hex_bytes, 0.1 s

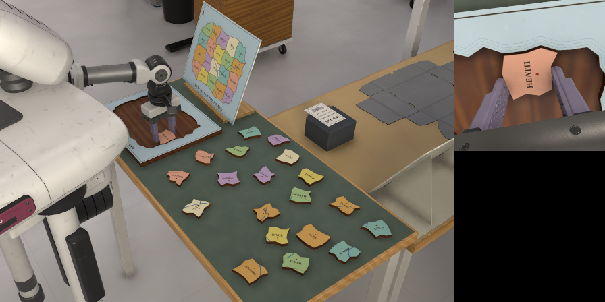R -197 949 1278, 0 100 0, -74 0 -67, 51. Base. Camera 973, 0 62 78, 100 1 0

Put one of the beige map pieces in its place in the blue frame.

800800800800800800671800800800
